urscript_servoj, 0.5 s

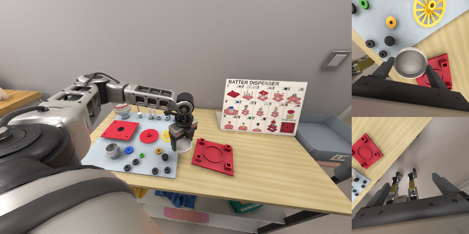R joints 116 48 -93 115 -67 97 -112, 365 -172 330, 0 0 -100, 0 -100 0, 110. L joints 78 59 -92 115 -101 82 132, 386 240 109, 0 0 -100, 97 -26 0, 83. Torso joints 467. Base. Head 39 39. Camera 107 54 532, 60 49 -63, 63 -78 0
servoj([2.0306, 0.8377, -1.6293, 2.0123, -1.1710, 1.6937, -1.9510]) # right
rq_move(0) # right
servoj([1.3537, 1.0347, -1.6017, 2.0106, -1.7626, 1.4228, 2.3029]) # left
rq_move(62) # left
set_torso([0.467])
set_base([0.000, 0.000, 0.0000])
set_head([0.6779, 0.6816])

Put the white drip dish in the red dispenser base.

servoj([1.3593, 0.6175, -1.5941, 1.6143, -1.7521, 1.4283, 2.2933]) # left
rq_move(86) # left
set_base([0.000, 0.000, 0.0001])
